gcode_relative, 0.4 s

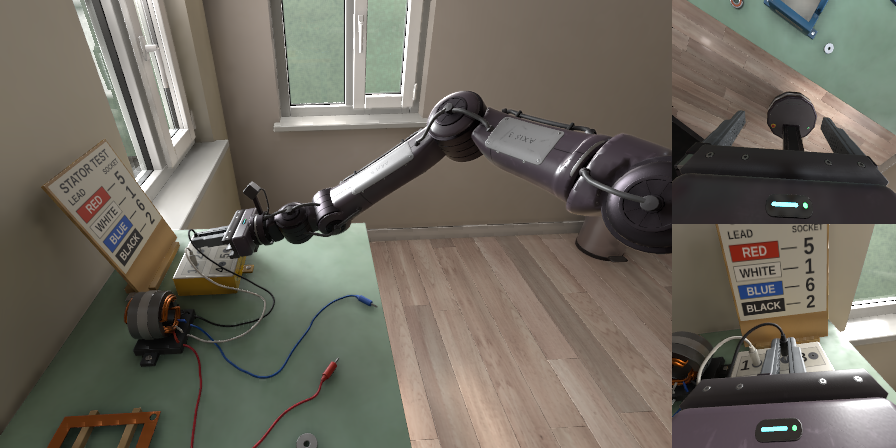R 508 -785 82, 84 -50 -21, -51 -86 0, 10. L 466 120 280, 0 0 -100, 0 -100 0, 110. Base. Camera 549 -98 534, -39 -74 -56, -88 47 -1

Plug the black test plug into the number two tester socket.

T1 G91 G1 X-0.5 Y0.2 Z-8.7 A0.0 B0.0 C0.0 S0.2
